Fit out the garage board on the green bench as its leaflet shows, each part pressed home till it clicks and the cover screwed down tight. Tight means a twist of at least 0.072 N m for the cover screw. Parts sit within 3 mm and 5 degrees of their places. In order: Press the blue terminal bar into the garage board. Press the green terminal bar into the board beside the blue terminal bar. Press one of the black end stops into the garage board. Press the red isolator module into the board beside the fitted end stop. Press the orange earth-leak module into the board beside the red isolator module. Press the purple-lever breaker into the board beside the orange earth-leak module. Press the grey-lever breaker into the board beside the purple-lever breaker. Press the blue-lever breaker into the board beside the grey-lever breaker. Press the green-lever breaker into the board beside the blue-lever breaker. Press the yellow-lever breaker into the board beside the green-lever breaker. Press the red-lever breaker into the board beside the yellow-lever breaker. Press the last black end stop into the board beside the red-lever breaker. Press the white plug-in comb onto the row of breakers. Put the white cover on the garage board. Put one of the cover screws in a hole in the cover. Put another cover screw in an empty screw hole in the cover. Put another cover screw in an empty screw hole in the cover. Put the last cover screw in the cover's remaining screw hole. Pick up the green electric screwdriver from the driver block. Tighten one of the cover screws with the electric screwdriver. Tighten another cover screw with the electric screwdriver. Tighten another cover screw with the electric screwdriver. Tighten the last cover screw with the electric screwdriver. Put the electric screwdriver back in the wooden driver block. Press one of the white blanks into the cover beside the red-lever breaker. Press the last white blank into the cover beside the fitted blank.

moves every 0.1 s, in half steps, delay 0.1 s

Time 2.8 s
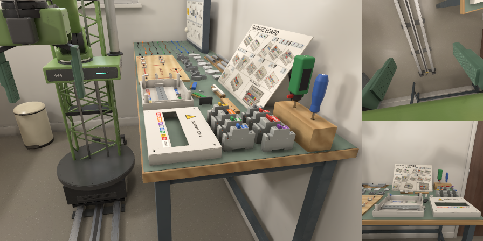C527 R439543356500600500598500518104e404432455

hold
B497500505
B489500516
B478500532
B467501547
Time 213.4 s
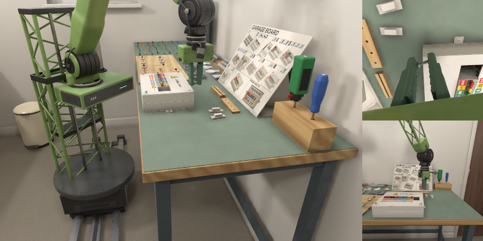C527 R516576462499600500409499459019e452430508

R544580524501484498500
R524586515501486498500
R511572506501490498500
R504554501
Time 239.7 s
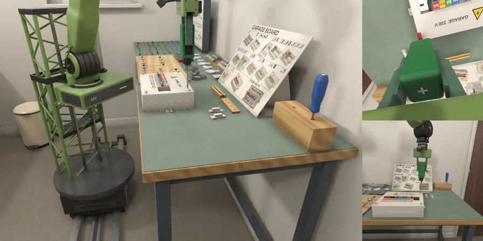C527 R500535463501600500481500598041e420412526

R381490477
R384492480
R408504484
R432514489
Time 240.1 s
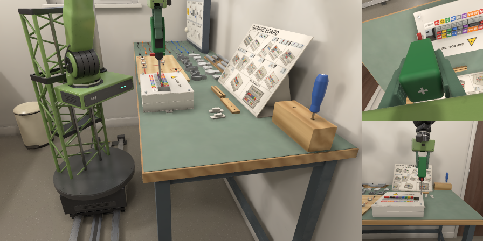C527 R476533458501600500481500598041e407408529

R462520493
R486520497
R498512499
hold
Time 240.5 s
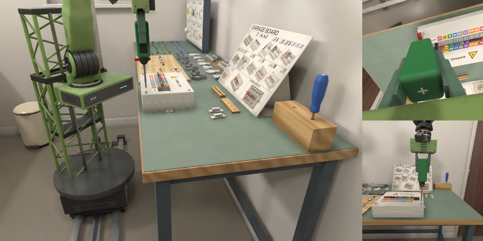C527 R469537457500600500480500598041e406408528

hold
hold
R502504501
R502510501
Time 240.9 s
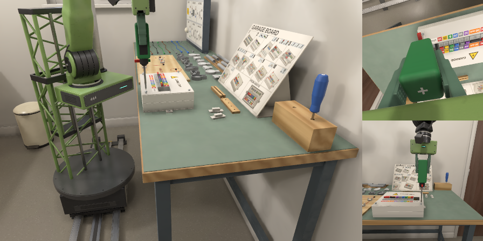C527 R469538457500600500480500598041e406408528

R500512500
R500512500
R502512501500498500500
R502518501
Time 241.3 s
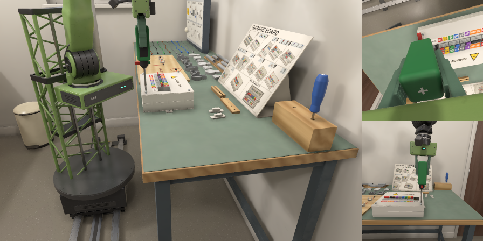C527 R469539457500600500480500598041e407409528

hold
R500518500
hold
hold
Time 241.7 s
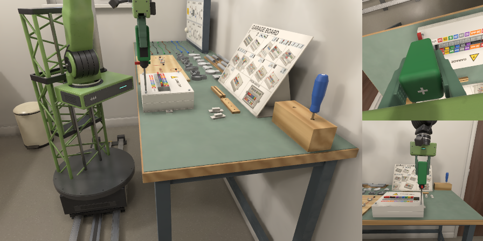C527 R469539457500600500479500598041e407409528

hold
R500518500
hold
hold
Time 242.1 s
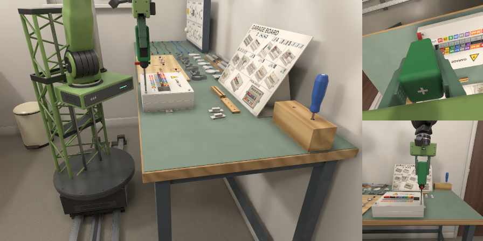C527 R469540457500600500479500598041e407409528

hold
R500518500
hold
hold
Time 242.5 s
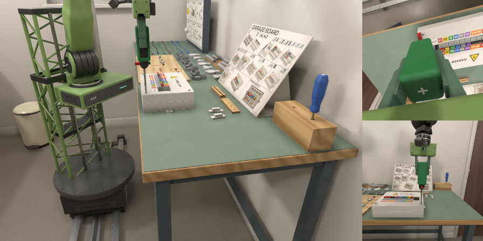C527 R469540457500600500479500598041e407409527

hold
hold
hold
hold
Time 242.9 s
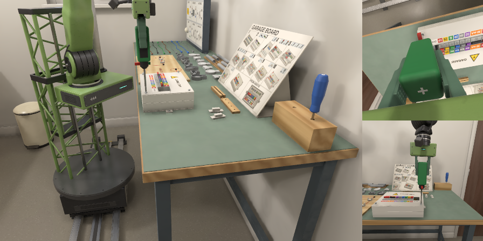C527 R469540457500600500479500598041e407409527

hold
R502516501
hold
hold
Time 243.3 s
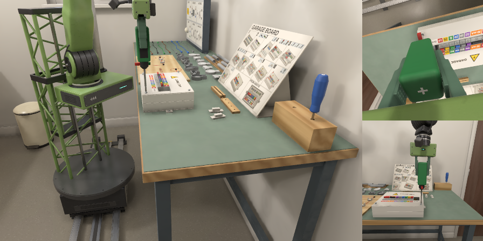C527 R469540457500600500479500598041e407409527

R500516500
hold
hold
hold
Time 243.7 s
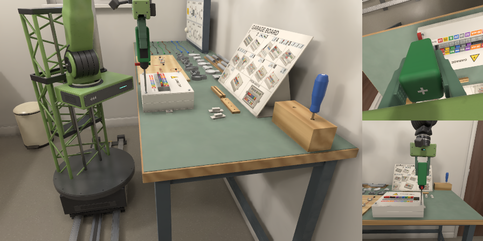C527 R469541457500600500479500598041e407409527

hold
R500514500
hold
hold
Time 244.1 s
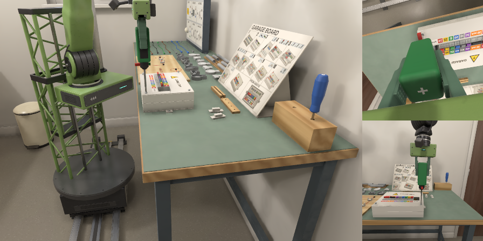C527 R469541457500600500478500598041e407409527

hold
hold
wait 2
R500516500
hold
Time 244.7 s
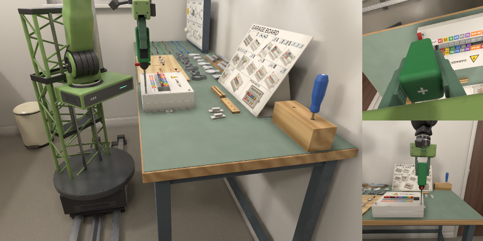C527 R469541457500600500478500598041e407409527

hold
R500502500
R501488503
R499476515
R494462534
R486454569
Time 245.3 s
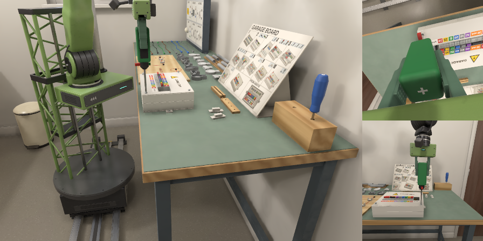C527 R469540458500600497479502598041e405408531

R481464595
R481486608
R480490618
R478492622500498500500
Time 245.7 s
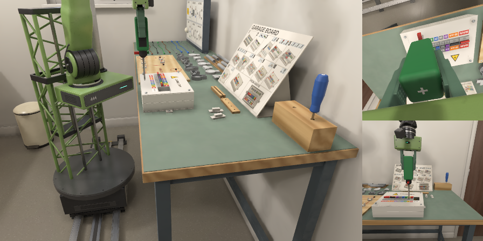C527 R466534477500600500480500598041e397405543

R479494620
R477498613
R481500597503498499500
R490502558
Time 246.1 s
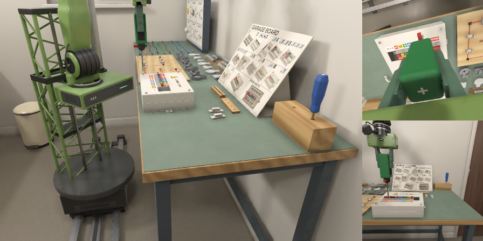C527 R460533505500600499479501598041e381403559

R497500520
hold
hold
hold
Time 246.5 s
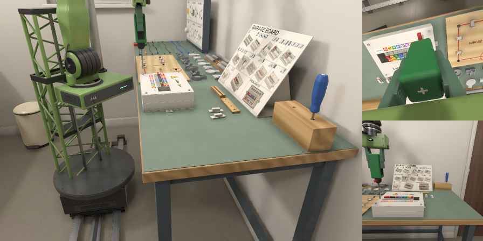C527 R459533510500600501478500598041e380402560

hold
R498498499
R500498494 B498502500
R502498488 B496505500
R503498484 B494507500
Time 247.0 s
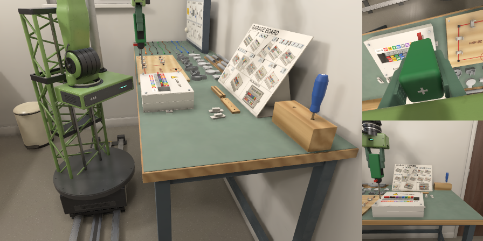C527 R459533509500600501478500598041e381403561

R504498478 B492508500
R503498473 B491509500
R505500474 B491510500
R506498472 B491511500
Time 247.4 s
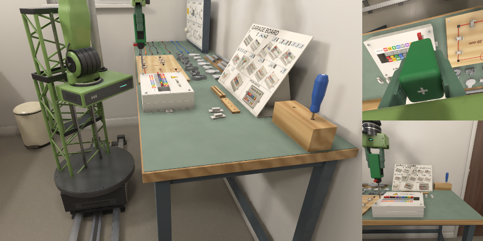C527 R459533509500600501478499598041e382403563

R506498472 B491510500
R504498476 B491509500
R503498480 B493508500
R503498486 B495506500
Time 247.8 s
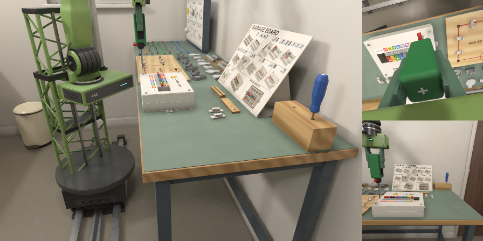C527 R459533510500600501478500598041e384403567

R501500490 B497503500
hold
R501498498
hold
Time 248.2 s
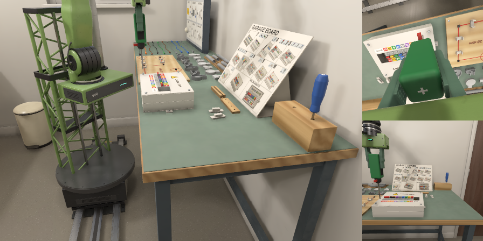C527 R459534510500600500478500598041e385403567

hold
hold
R500486500
R499476504
R497480514
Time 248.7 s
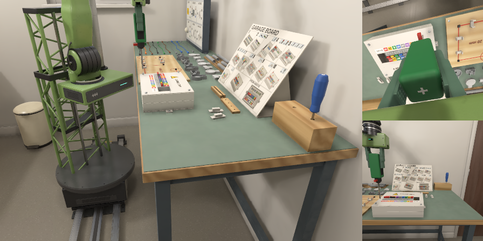C527 R459532509500600500478500598041e383403568

R496494524
R495516526
R494534523
R497534514
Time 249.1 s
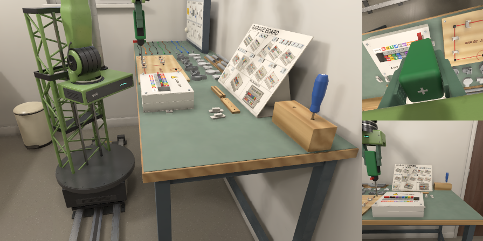C527 R458533514500600500478500598041e382403569

R498522506
R500508500
R500502500
hold
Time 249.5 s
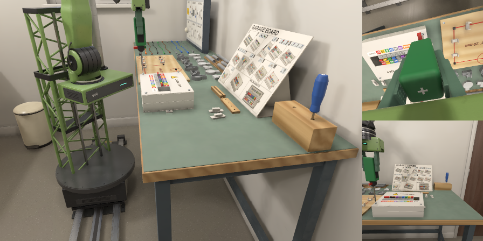C527 R458537515500600500478500598041e384403568

hold
R500502500
R502508501
R502512501
R500512500
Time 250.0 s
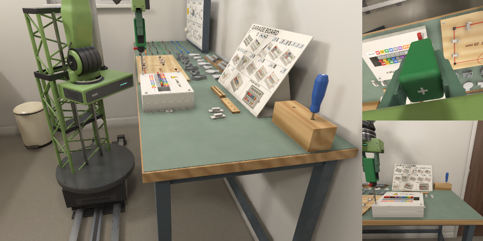C527 R458539515500600500478500598041e385403567

R500512500
R500516500500500500500
hold
hold
